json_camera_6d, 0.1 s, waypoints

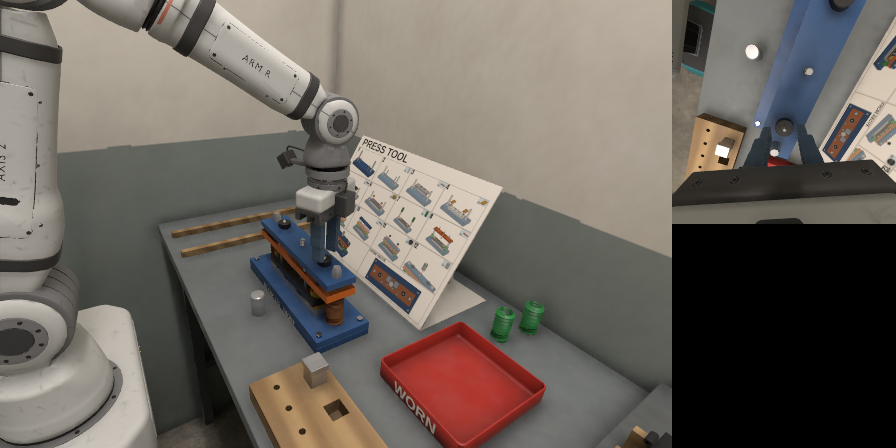R -19 44 661, -4 89 44, 52 -36 78, 33. Base. Camera 490, 4 -90 -44
{"arm": {"position": [-0.019, 0.044, 0.661], "rotation": [-0.856, -0.260, 0.448, 0.516, -0.363, 0.776], "gripper": 0.033}, "base": [0.000, 0.000, 0.000]}

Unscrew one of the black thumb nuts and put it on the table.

{"arm": {"position": [-0.020, 0.060, 0.669], "rotation": [-0.857, -0.256, 0.447, 0.514, -0.366, 0.776], "gripper": 0.033}, "base": [0.000, 0.000, 0.000]}
